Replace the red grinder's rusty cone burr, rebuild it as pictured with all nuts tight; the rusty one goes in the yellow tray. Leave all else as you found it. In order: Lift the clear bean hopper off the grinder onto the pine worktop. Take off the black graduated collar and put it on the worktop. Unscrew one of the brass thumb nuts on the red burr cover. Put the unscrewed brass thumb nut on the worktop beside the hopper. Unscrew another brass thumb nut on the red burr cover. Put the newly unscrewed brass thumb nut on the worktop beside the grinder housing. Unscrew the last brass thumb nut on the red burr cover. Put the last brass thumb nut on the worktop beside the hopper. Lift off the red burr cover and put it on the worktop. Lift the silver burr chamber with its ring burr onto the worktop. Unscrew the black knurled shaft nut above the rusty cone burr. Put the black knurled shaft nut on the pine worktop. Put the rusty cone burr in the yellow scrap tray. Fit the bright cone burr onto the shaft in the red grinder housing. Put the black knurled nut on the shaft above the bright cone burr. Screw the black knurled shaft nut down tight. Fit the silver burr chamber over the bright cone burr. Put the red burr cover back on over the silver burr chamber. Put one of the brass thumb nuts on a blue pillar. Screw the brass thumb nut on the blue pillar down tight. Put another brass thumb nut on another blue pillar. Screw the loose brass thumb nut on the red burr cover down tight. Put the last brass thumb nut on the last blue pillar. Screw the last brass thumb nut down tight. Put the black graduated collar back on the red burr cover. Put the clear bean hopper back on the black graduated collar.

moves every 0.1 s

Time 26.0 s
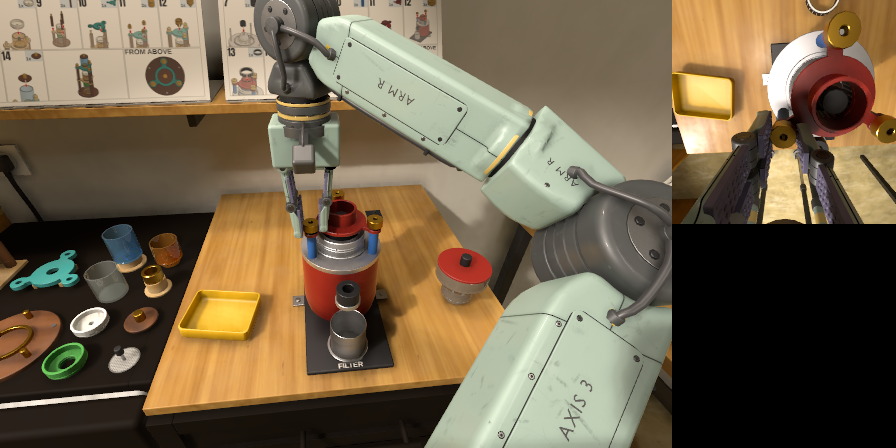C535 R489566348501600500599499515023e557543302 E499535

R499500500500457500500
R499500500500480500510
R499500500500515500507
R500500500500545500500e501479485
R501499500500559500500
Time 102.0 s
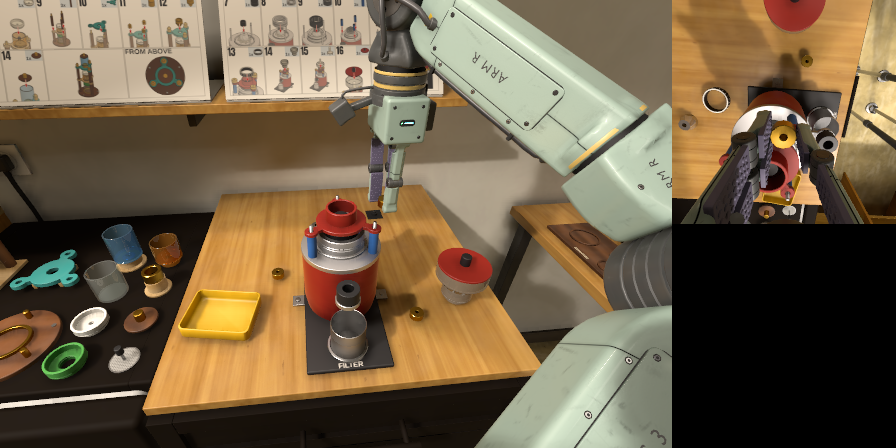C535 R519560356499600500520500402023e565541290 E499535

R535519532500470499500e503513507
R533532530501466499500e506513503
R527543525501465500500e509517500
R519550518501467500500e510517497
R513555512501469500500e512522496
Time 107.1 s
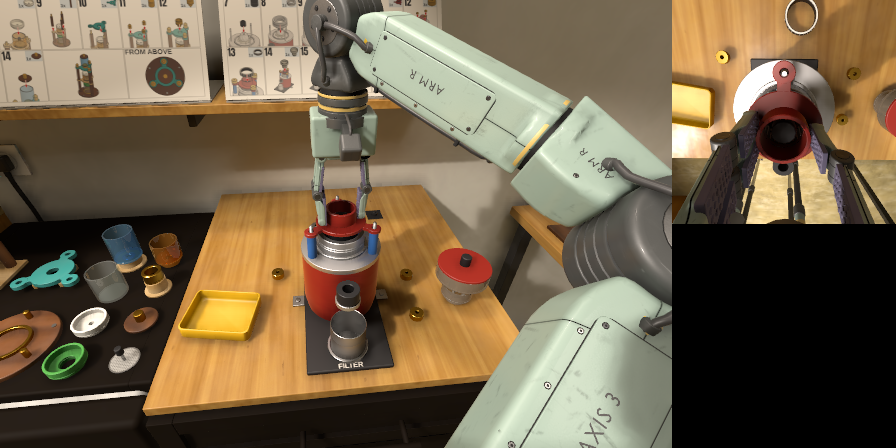C535 R501566357500600500599500510048e559539296 E499535

hold
R500499500500500500490
hold
hold
hold
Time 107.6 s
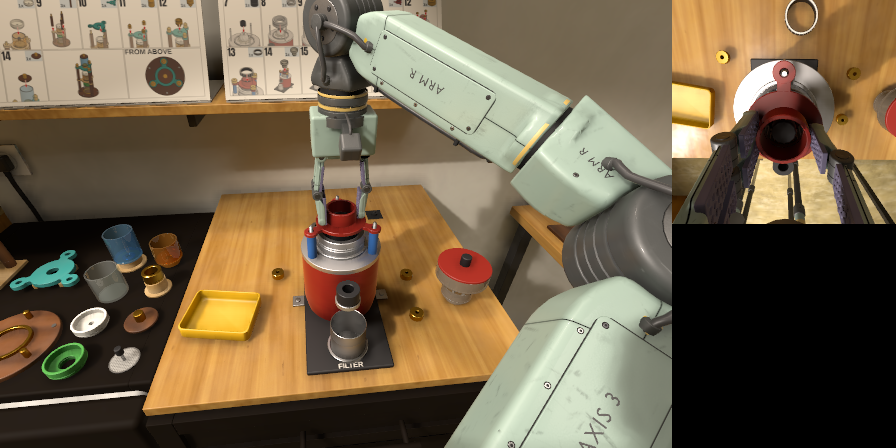C535 R501566357500600500599500510047e559539296 E499535

hold
hold
R500494500
R500487500
R500484499
R500485499
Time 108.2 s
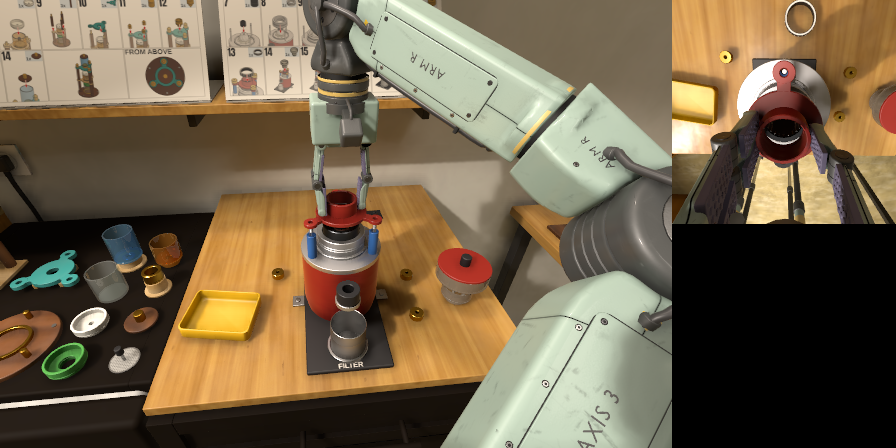C535 R501561357500600500599500510047e558537296 E499535

R500491500
hold
hold
hold
R506500506500501500500
R514500514500502500500
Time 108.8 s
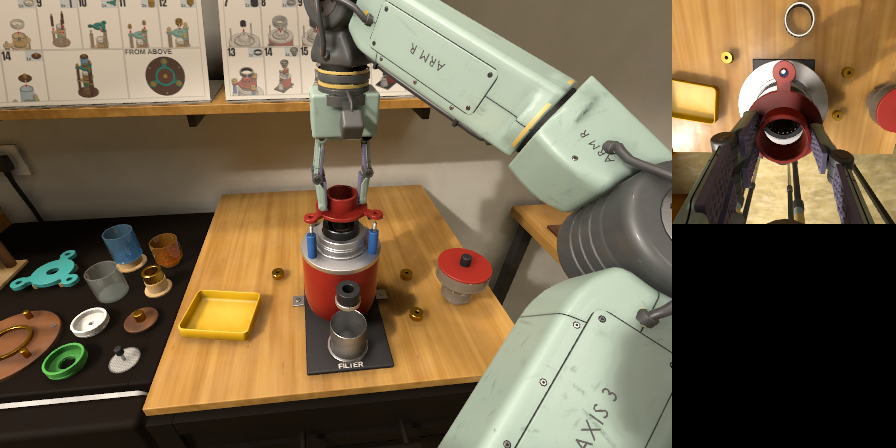C535 R502560358500600500600500510047e557537297 E499535

R523500524500504500500
R531500532500505500500
R536500537500505500500
R538502539500505500500
R537505538501506499500
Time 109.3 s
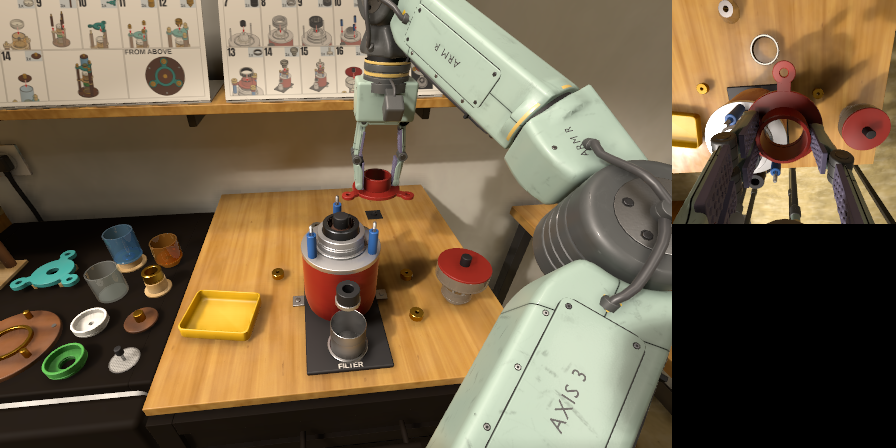C535 R518560374499600499600501502047e554539302 E499535

R536509537501506499500
R535516536501506499500
R533524534501507499500
R529533530501507499500
R525540526501507499500
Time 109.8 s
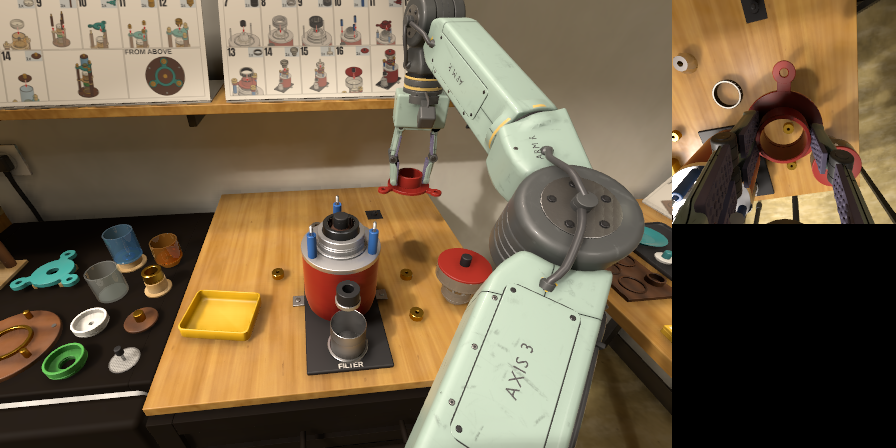C535 R536570392499600499599501489047e549545310 E499535

R518546519501507499500
R513550514501507500500
R508552508501506500500
R504553504500505500500
R501547501500504500500
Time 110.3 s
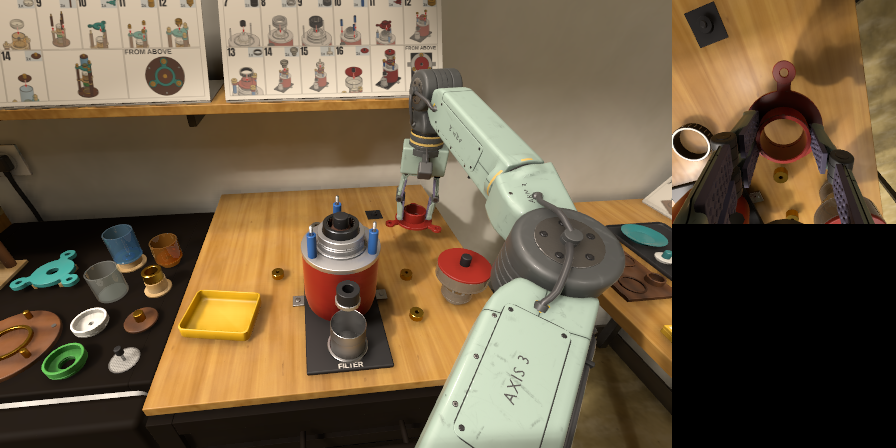C535 R542597398500600500598500478047e554558312 E499535

R500541500500503500500
R500529500
R500517500
R500507500
R500502500500500500513
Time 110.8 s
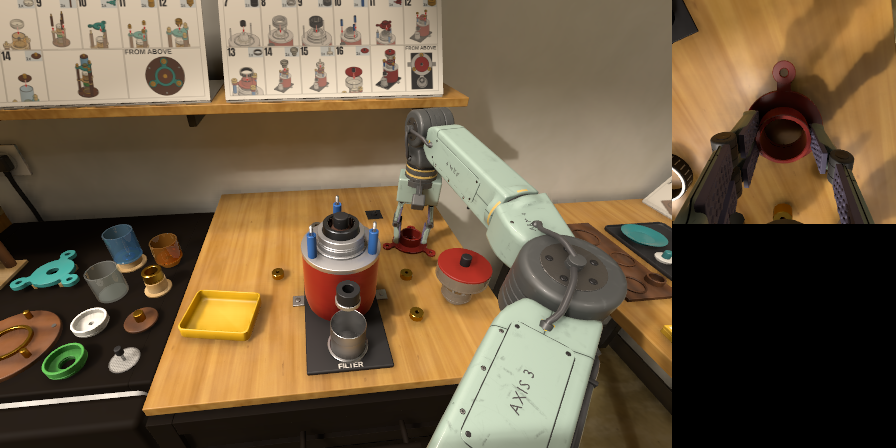C535 R542611399500600500597500476047e557565311 E499535

hold
hold
hold
hold
hold
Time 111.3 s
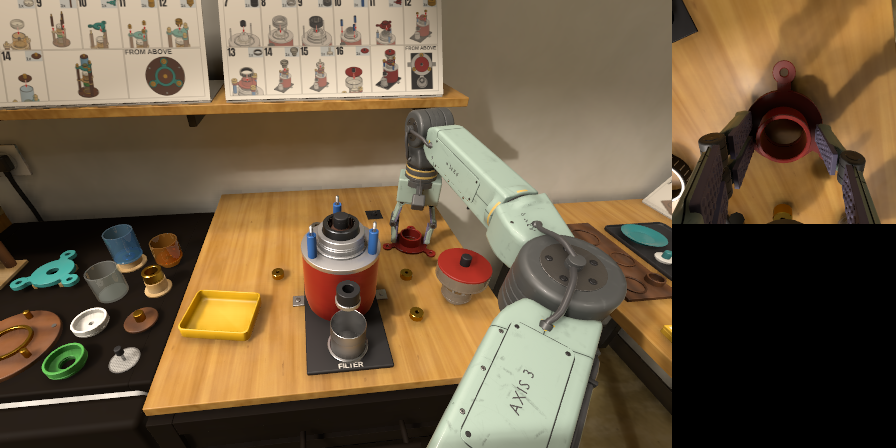C535 R542611399500600500597500476060e557565311 E499535

R500491500
R500480500
R499465499
R498454498500498500533
R496447496500497500500
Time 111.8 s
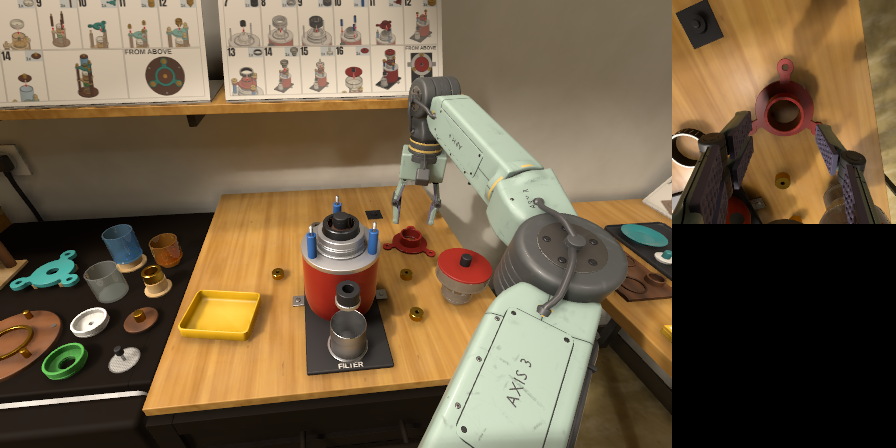C535 R541594398500600500597500477063e554558311 E499535

R492447493500496500500
R487450487500496500500
R482452481500496500500
R475459475500496500500
R469466469500495500500
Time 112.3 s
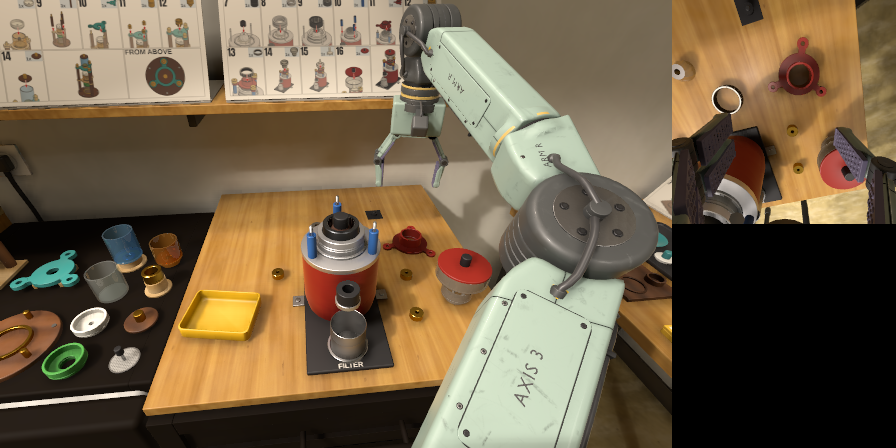C535 R532570389500600501599500485093e551545308 E499535

R466477465499495500500
R464485463499496500500e509487482
R461492461499496500500
R460496460499496501500
R461499461499497501500
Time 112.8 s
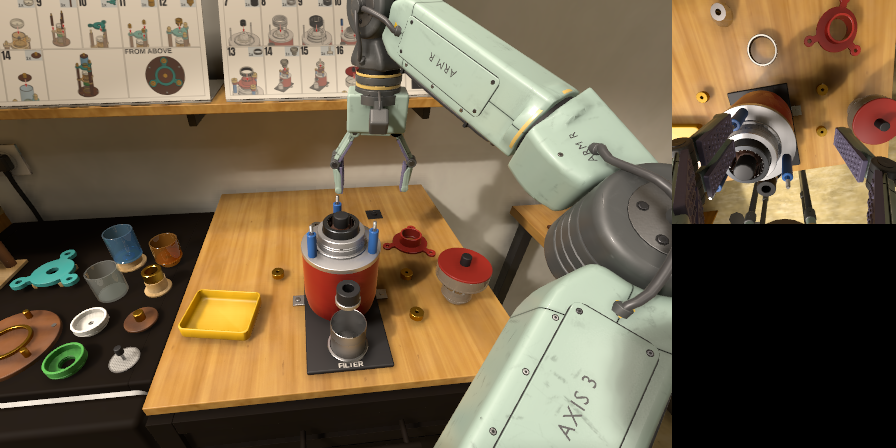C535 R512563368500600501600500493093e556539299 E499535

R464501464499497501500
R472501472499497501500
R481501480
R490501490
hold
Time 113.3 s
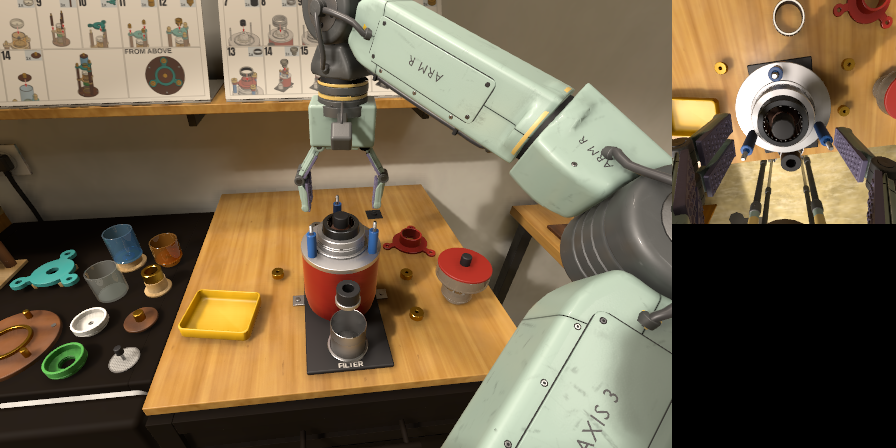C535 R501563357500600500600500496093e558537296 E499535

hold
hold
R500509500500500500494
R500518500
R500524500
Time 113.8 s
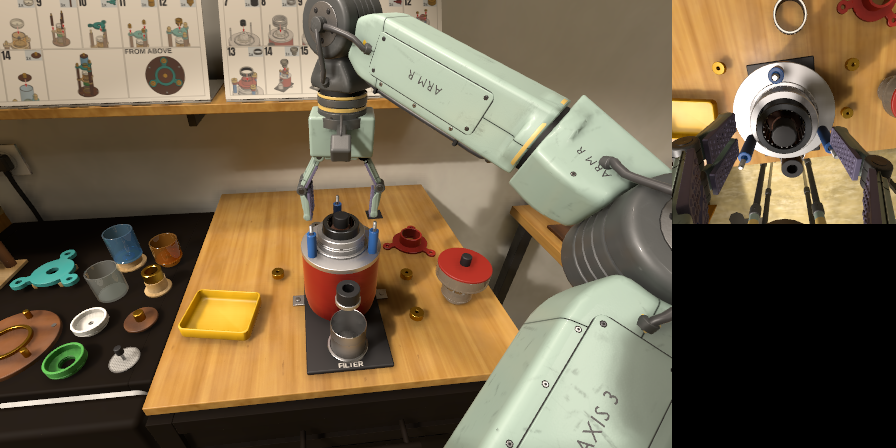C535 R501568357500600500600500496087e559539297 E499535

R500527500
R500525500
R501520501500499500500
R500511500
hold
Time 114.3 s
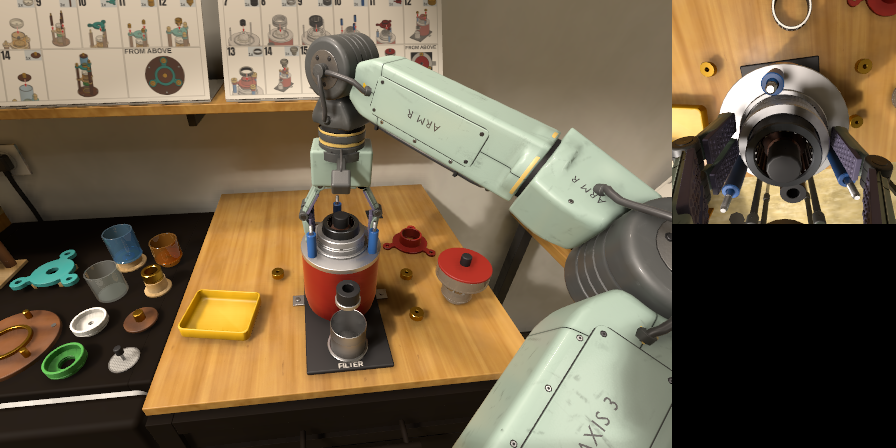C535 R501578357500600500600500496087e562544297 E499535

R500500500
R500500500500500500484
R500500500e500497498
hold
hold
hold
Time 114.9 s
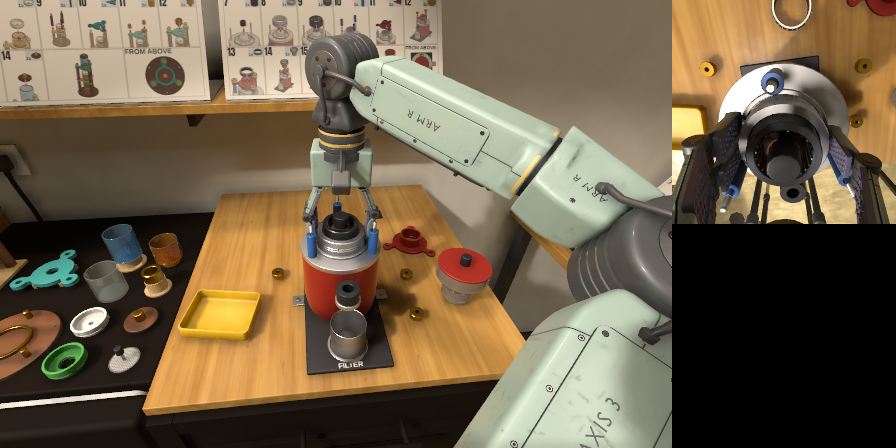C535 R501578357500600500600500496077e562544297 E499535

hold
R500500500500500500491
hold
hold
hold
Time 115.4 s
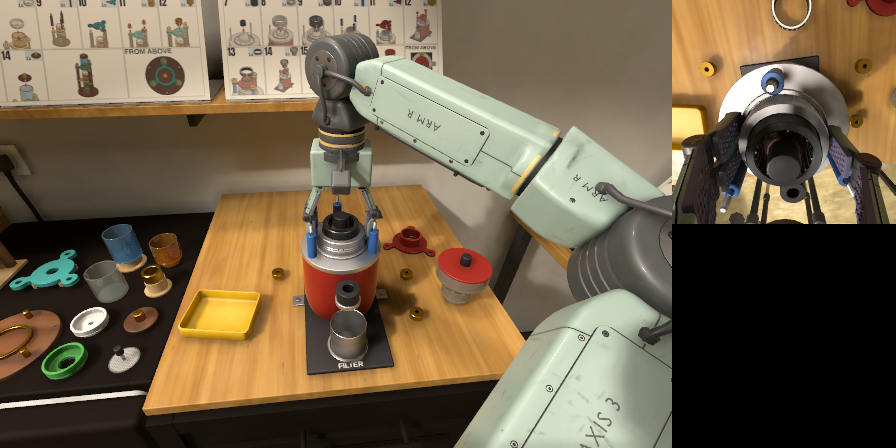C535 R501578357500600500600500496077e562544297 E499535

hold
hold
R500490500
R500480500
R500471500
R500466500
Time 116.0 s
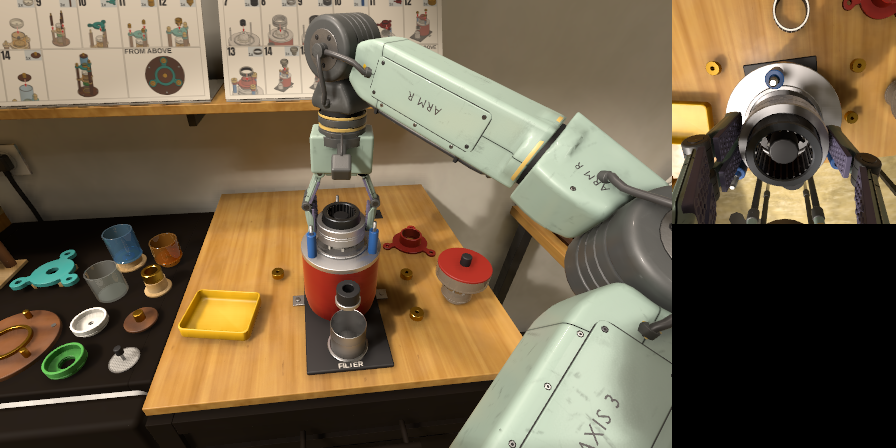C535 R501571357500600500600500497077e560541297 E499535

R500468500
R500475500
R500486500
hold
hold
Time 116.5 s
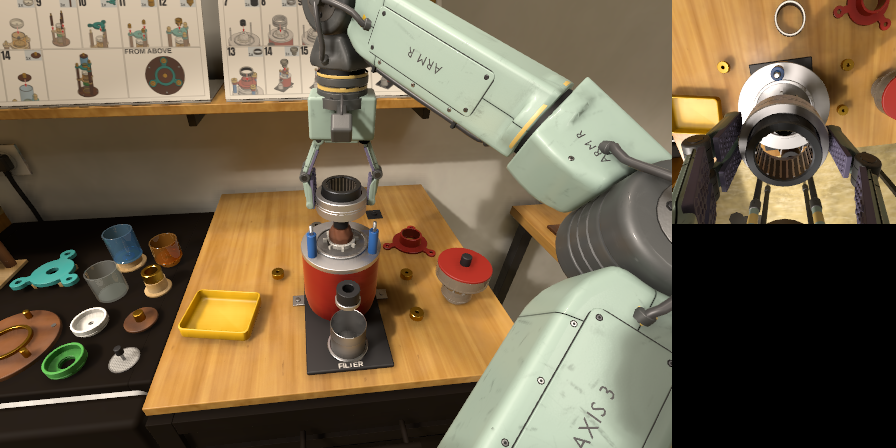C535 R501561357500600500600500496077e557536297 E499535

hold
hold
R508499496500501500500
R517499492500502500500
R530498486500504501500e519502478
R541498481500505500500e525504470
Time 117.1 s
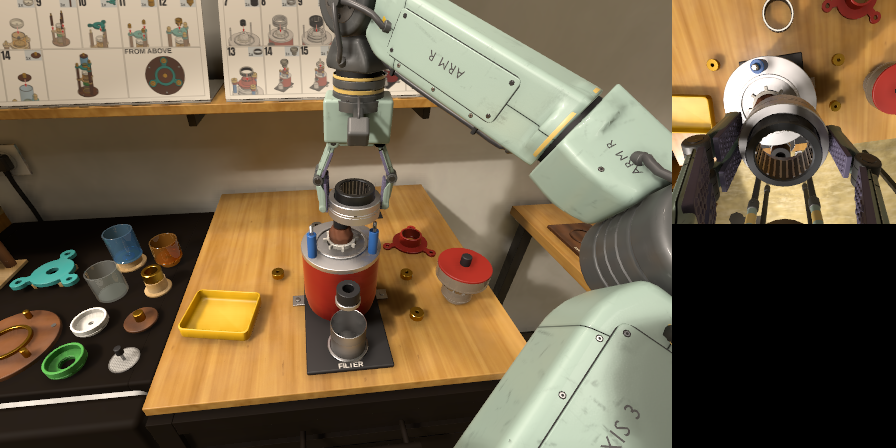C535 R508561354500600500600500493077e562537292 E499535

R547499478500505500500e526507466
R548501477499505500500e524509466
R548504477499506500500e523511465
R547508478499506500500e521510464
R544515479499506500500e517504458
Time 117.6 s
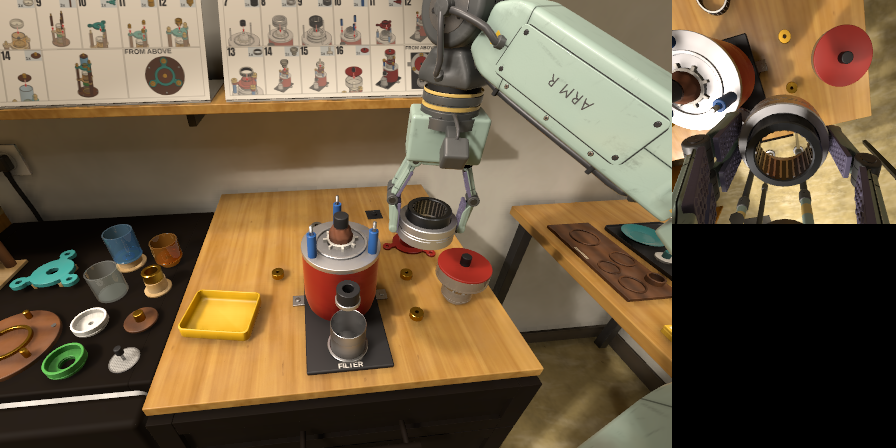C535 R533563342499600500599501483077e575543273 E499535

R542522480500507499500e515505457
R538531482500507499500e515514463
R531538486500507500500e514520470
R523545490499507500500e509511471
R516548492500506500500e506509475
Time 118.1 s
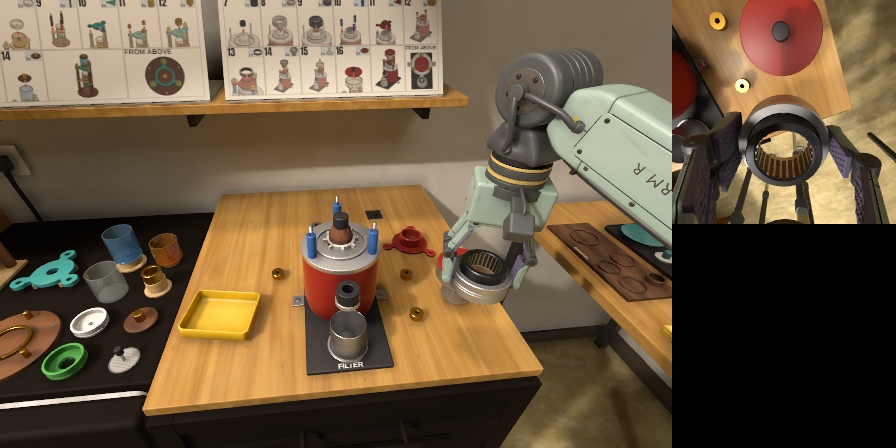C535 R551582334500600500596500471077e582549254 E499535

R509549495500505500500e507516484
R505550498500505500500e508522491
R502546499500505500500e506519495
R500540499500504500500
R500527500
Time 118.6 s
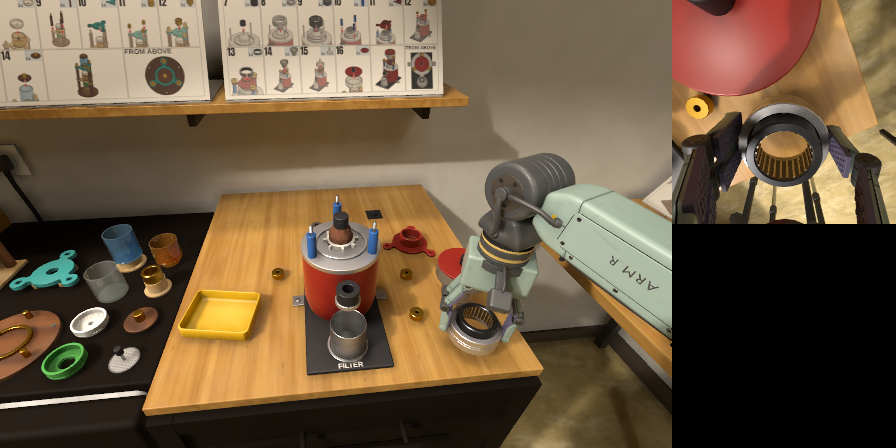C535 R554608332500600500593500462077e585558248 E499535

R500516500
R500506500
R500502500500500500512
hold
hold
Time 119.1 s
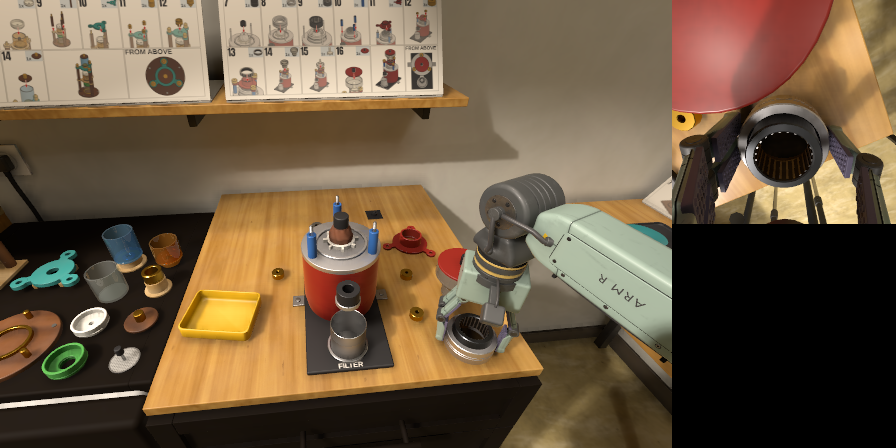C535 R554612332500600500592500462079e586561249 E499535

hold
hold
hold
R500490500
R500480500500501500500
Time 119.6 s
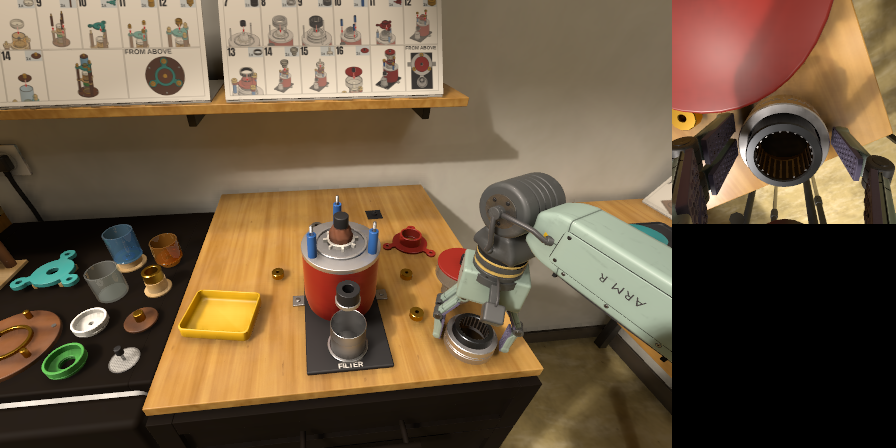C535 R554611332500600500592500462089e586560248 E499535

R500472500500507500500
R500467500500516500460
R500462500500531500460
R499459500500545500460
R498459501500553500460e491477503
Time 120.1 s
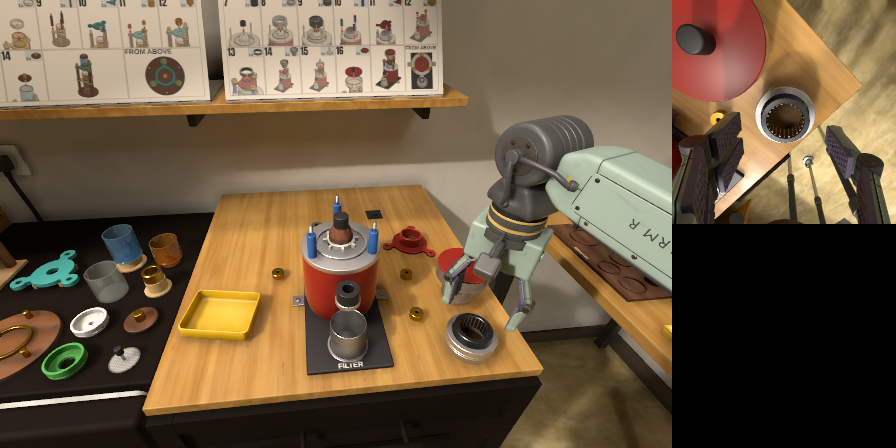C535 R553592333500600500568500426075e582547248 E499535

R496463502500553500463e496491508
R494466503500553500500e497496513
R491468504500554500500e497497516
R488472505500554500500e497497518
R486474507500554500500e497498521
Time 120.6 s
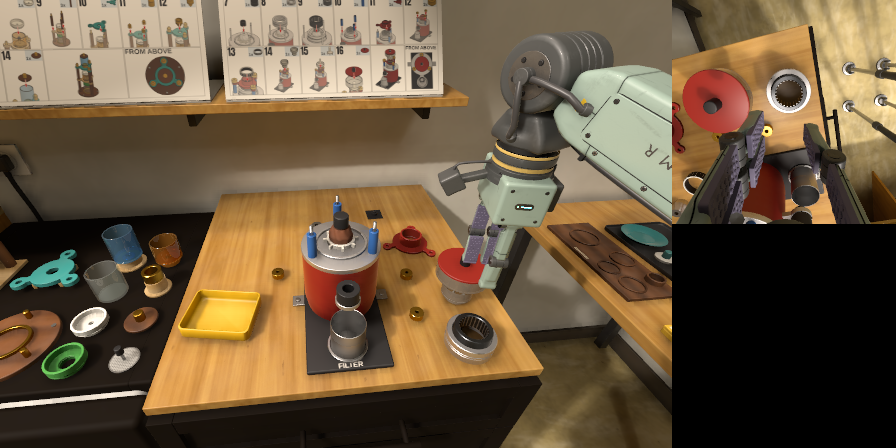C535 R550576334500600501486501401038e580544254 E499535

R484478508500554500500e496499523
R482481508500554501500e494496522
R479484509500553501500e492493520
R477486510500555500500e490490521
R475490511500554500500e490492522
